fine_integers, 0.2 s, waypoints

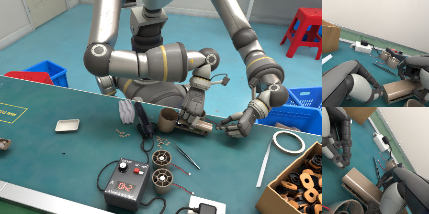R 625 -152 787, -14 -16 -98, 76 -64 0, 17, tips 14 18 91, 14 59 91, 5 37 55, -8 35 48, -18 34 44. L 684 -84 788, -57 -65 -50, -76 65 1, 0, tips 13 -33 104, 14 -42 105, 5 -36 58, -8 -34 51, -18 -34 46. Camera 1040 -505 1316, -65 38 -65, 50 87 2
62505,-15216,78720,27532,12803,-2945,1705,1398,1823,9086,1437,5892,9149,545,3685,5467,-805,3520,4836,-1774,3397,4405,68374,-8417,78799,8938,-19367,5071,0,1254,-3302,10423,1421,-4186,10503,516,-3643,5775,-795,-3440,5131,-1816,-3408,4627

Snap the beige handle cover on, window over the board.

62534,-15118,79120,27531,12808,-2942,229,1464,2166,8950,1508,5382,8995,545,3785,5367,-816,3448,4900,-1774,3497,4405,68109,-8893,77717,8751,-20177,4627,0,1271,-3831,10305,1491,-3728,10347,514,-3640,5792,-800,-3416,5166,-1806,-3411,4611
